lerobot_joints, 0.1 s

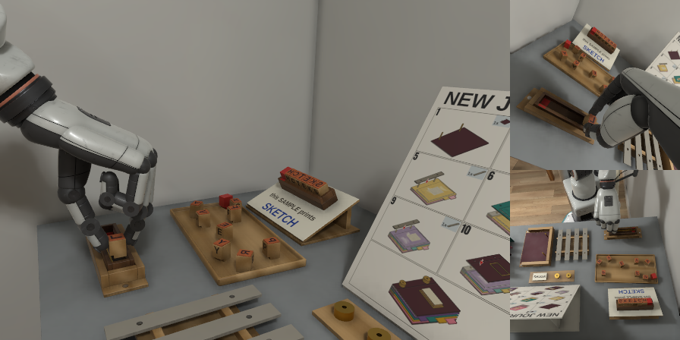R joints -11 -24 141 -46 40 48, 470 23 63, 3 0 -100, 93 -37 2, 7, tips 22 46 176, 24 83 178, 9 64 89, -14 61 79, -31 60 72. Torso joints 365. Base. Camera 223 -442 295, 72 64 -27, 66 -75 2
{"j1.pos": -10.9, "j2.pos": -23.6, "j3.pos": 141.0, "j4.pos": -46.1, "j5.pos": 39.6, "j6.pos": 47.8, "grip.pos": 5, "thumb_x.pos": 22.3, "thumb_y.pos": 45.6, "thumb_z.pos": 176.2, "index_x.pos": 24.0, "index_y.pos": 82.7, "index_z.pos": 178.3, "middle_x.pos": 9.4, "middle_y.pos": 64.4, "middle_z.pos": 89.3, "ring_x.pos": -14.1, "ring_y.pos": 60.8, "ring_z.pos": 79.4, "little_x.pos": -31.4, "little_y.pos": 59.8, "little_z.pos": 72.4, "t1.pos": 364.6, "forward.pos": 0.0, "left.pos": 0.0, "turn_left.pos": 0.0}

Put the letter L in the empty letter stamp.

{"j1.pos": -10.7, "j2.pos": -23.3, "j3.pos": 141.3, "j4.pos": -46.4, "j5.pos": 38.8, "j6.pos": 48.6, "grip.pos": 0, "thumb_x.pos": 25.3, "thumb_y.pos": 66.6, "thumb_z.pos": 170.0, "index_x.pos": 26.3, "index_y.pos": 61.7, "index_z.pos": 170.4, "middle_x.pos": 9.3, "middle_y.pos": 64.4, "middle_z.pos": 89.2, "ring_x.pos": -14.3, "ring_y.pos": 61.1, "ring_z.pos": 79.0, "little_x.pos": -30.9, "little_y.pos": 59.8, "little_z.pos": 72.6, "t1.pos": 364.6, "forward.pos": 0.1, "left.pos": 0.0, "turn_left.pos": 0.0}
